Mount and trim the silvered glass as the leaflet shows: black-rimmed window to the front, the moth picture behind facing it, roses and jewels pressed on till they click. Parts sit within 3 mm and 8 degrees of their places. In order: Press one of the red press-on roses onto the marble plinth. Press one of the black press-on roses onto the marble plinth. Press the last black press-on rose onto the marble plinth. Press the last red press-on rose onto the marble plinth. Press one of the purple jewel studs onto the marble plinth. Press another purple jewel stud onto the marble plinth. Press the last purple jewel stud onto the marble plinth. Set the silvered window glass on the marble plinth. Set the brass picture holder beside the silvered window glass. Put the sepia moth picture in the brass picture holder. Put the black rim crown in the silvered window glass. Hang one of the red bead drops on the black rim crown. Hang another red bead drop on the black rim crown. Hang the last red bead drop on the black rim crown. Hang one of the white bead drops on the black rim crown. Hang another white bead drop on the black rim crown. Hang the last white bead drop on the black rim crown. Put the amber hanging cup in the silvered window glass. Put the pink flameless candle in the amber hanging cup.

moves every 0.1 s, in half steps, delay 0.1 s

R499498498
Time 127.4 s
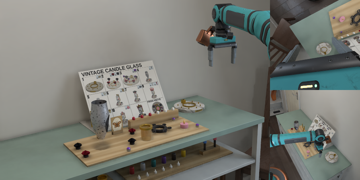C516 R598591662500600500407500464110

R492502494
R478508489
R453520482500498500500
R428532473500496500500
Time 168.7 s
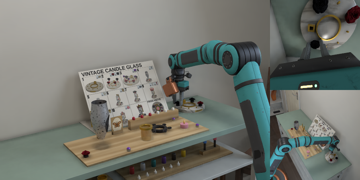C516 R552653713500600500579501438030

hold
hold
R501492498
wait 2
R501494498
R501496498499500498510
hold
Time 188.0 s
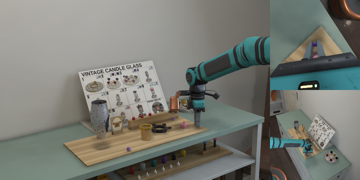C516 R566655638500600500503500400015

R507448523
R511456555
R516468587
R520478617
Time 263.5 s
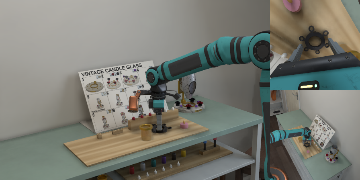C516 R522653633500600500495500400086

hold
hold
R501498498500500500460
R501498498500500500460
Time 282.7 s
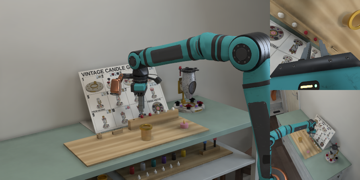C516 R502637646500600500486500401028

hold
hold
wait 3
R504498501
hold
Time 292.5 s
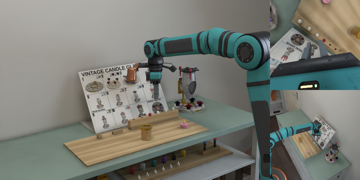C516 R519629659501600500487500401029

R470540467
R485528483
R494516493
hold
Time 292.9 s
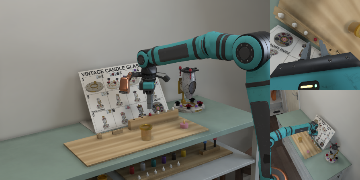C516 R512637652500600500486500401029

hold
R503496497500502500500
hold
hold
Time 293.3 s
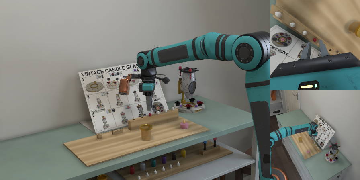C516 R512638652500600500486500401029

R502516499
R502532499
R502542499
R504534499
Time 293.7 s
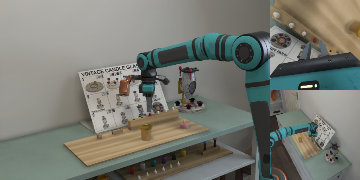C516 R512640652500600500485500401029

R504520499
hold
hold
R502498499500500500472
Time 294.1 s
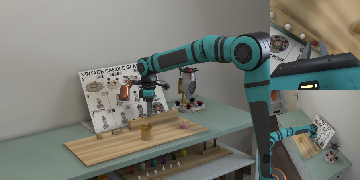C516 R512645652500600500485500401029

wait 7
R504498499
hold
hold
R504480499
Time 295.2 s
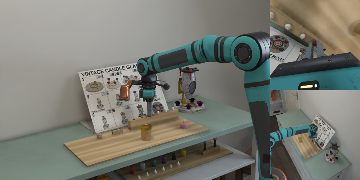C516 R512645652500600500485500401013

R502462499
R502438499
R504426501
R513418511
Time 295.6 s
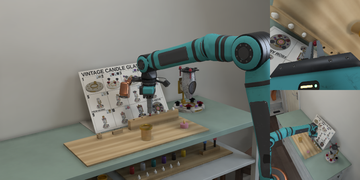C516 R512640652500600500485500401013

R526416526
R546412552
R564410571
R578410586
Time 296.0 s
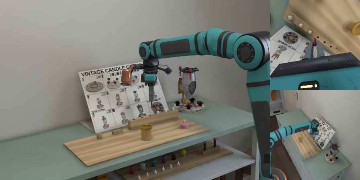C516 R516626656500600500485500401013

R584412591
R584414593
R584414593
R584416593
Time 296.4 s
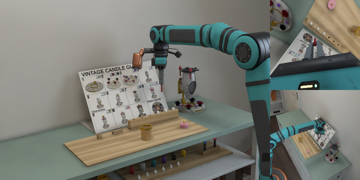C516 R530610672500600500485500401013

R587418594
R589420595
R592428597
R596440598
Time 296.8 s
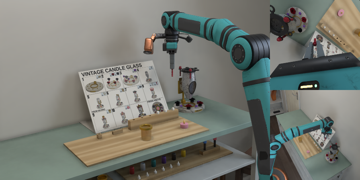C516 R544596689500600500485500401013

R600454598
R602472596
R600490590
R590508575
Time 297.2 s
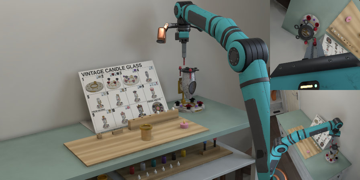C516 R562587706500600500485500401013

R572518557
R547522535
R526520518
R510514506
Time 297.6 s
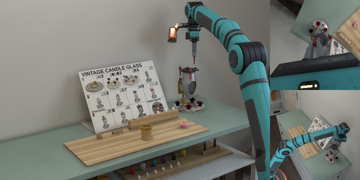C516 R575590718500600500485500401013

hold
hold
hold
hold
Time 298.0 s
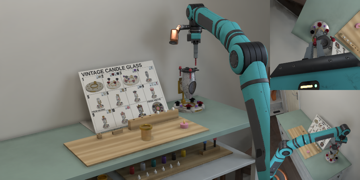C516 R576592719500600500485500401013

hold
hold
R497498497
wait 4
R501508496499500498500
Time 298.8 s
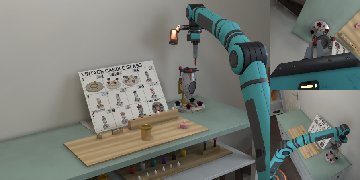C516 R576592719500600500485500401013

R501518496
R501528498501500498500
R499532498
R499540498
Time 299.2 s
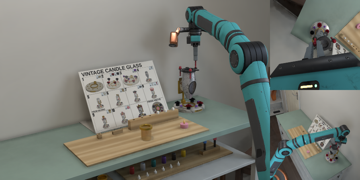C516 R576596719501600500485500401013

R501544498
R501538498
R501528498
hold
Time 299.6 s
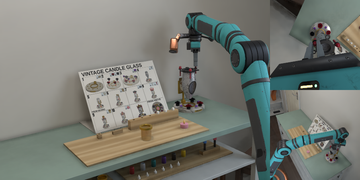C516 R576603719502600500485500401013

R499504498
hold
R499498498
hold
R499498498500500500510
hold
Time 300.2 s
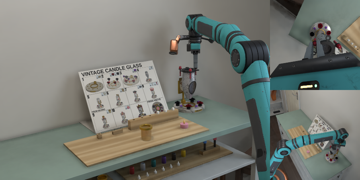C516 R576605719502600500485500401012

hold
hold
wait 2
R499480496
R496464493
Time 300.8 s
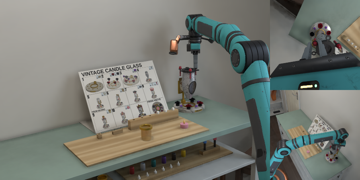C516 R576605719502600500485500401022

R484448482
R467448466
R440458440
R416478416
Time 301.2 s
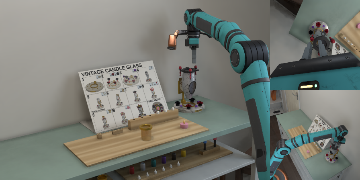C516 R573597715501600500485501401022

R400504397
R398524389
R403546390499500502500
R408562395499500502504
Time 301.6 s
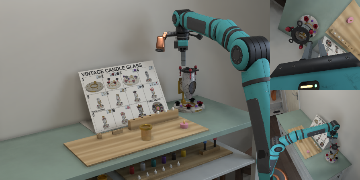C516 R556598698502600500485501401022

R414576400
R418584401501500502503
R420590402
R421590404
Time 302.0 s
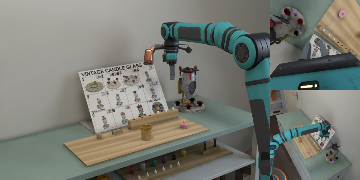C516 R541612680502600500485501401028

R424590407499498502500
R428586414
R440576428
R453564443
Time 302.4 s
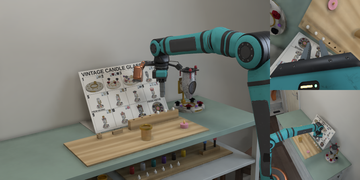C516 R527628664501600500486500401028

R471550463
R486536479
R495518491
R499506496
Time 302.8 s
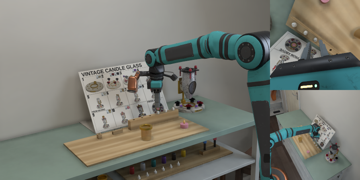C516 R522637658501600500486500401028

hold
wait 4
R504496499
R506496500
hold
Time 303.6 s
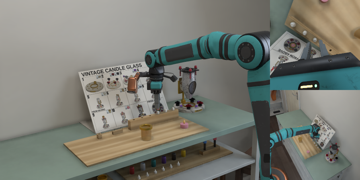C516 R522638658501600500486500401028

hold
hold
R499498498
hold
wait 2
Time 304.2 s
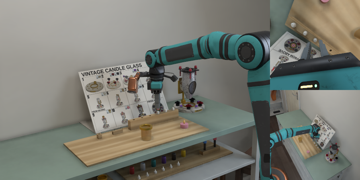C516 R522638658501600500486500401028

R501514498501502502500
R501532498
R501540498
R502534499
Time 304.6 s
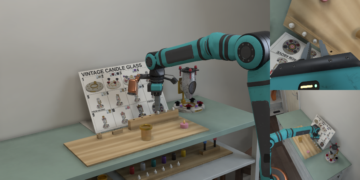C516 R522642658500600500485500401028

R502520499
hold
hold
R501498498500500500472
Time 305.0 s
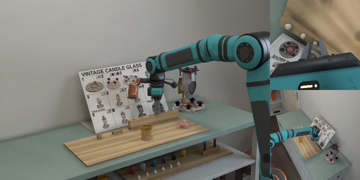C516 R522645658500600500485500401028

hold
hold
R502496499
hold
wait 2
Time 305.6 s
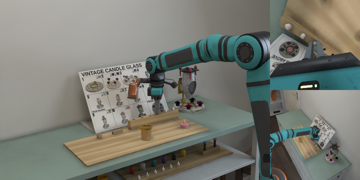C516 R522645658500600500485500401013

R502482499
R502464499
R501442498
R502428499
R508420508
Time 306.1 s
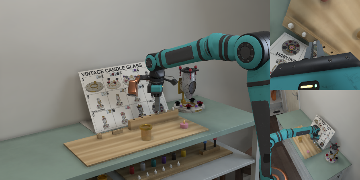C516 R522641658500600500485500401013

R519418522
R535416544
R550414567
R563414584
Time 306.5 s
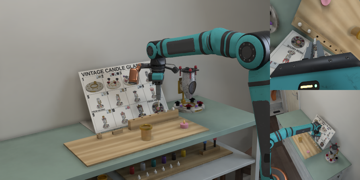C516 R524627662500600500485500401013

R569412591
R572412592
R572410592
R570412593
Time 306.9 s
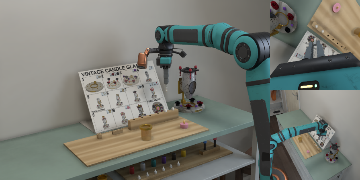C516 R535611677499600500485500401013

R570414593
R569422589
R565432583
R555452572
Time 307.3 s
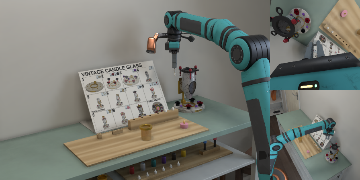C516 R547596694499600500485500401013

R546472560
R530492539
R519504524
R508508508
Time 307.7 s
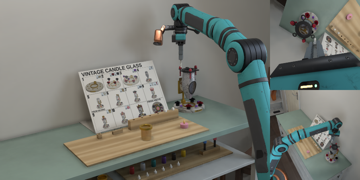C516 R556590705500600500485500401013

hold
hold
R499498498
hold
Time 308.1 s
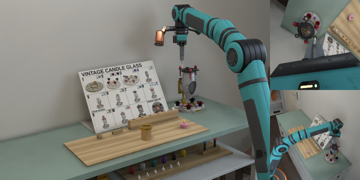C516 R557591706500600500485500401013

hold
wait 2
R499498496
hold
hold
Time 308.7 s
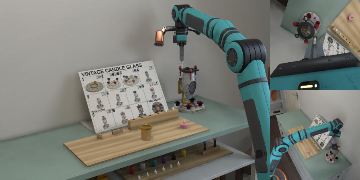C516 R557592706500600500485500401013

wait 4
R499508498
R499518498502500501500
R499528498
R499530498
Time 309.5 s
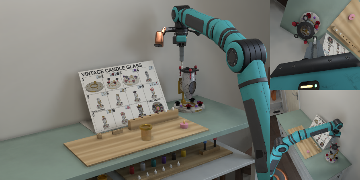C516 R556593706500600500485500401013

R501540498
R502544499
R501540498
R499528498
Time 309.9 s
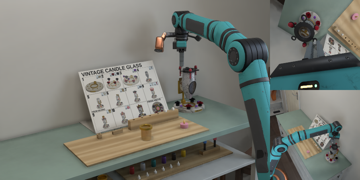C516 R556600706499600501485501401013

R499514498
hold
hold
R501498498
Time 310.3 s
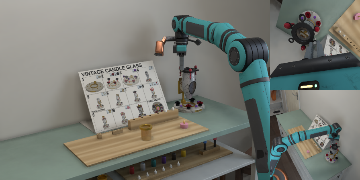C516 R556604706499600501485501401013

hold
R501498498500500500510
hold
hold
hold
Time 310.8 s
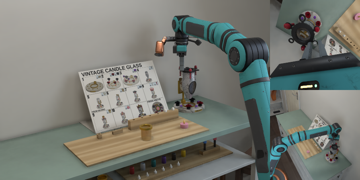C516 R557605706499600501485501401022

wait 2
R499480496
R498464494
R495452481
R487454462500502500500
R472478431500504500500
